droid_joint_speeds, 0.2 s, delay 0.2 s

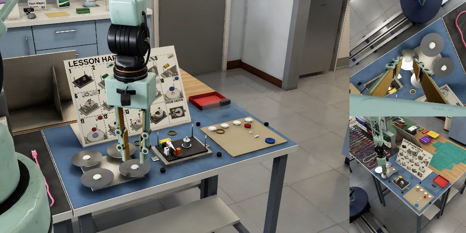R joints -20 51 132 -2 -3 -4, 552 187 74, 0 0 -100, -45 90 0, 41. Torso joints 288. Base. Camera -110 -517 665, 69 57 -44, 64 -77 0

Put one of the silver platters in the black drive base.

[0.00, 0.05, -0.01, 0.13, -0.04, -0.12, 0.54, 0.000, 0.000, 0.000, 0.00]
